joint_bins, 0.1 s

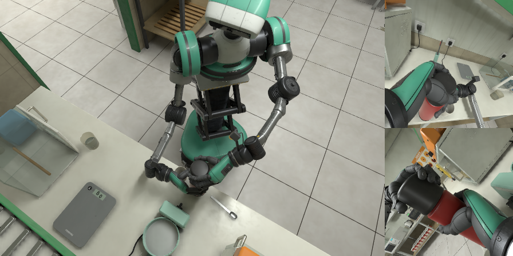R joints 32 13 27 80 88 -87 19, 562 -256 145, -6 100 0, 100 6 -1, 53, tips 15 8 124, 20 76 125, 4 74 125, -13 78 122, -28 90 108. L joints 91 -11 -68 42 -69 47 -157, 549 -294 246, -47 -72 -51, -83 55 -1, 54, tips 15 -12 126, 21 -78 125, 4 -83 125, -13 -88 122, -28 -87 108. Torso joints 244. Camera 816 -366 1022, -48 12 -87, 24 97 0

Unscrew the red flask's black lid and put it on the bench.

125 127 129 134 125 132 131 100 128 128 128 128 128 128 128 128 128 128 128 128 128 128 128 130 133 121 138 124 120 141 103 128 128 128 128 128 128 128 128 128 128 128 128 128 128 128 128
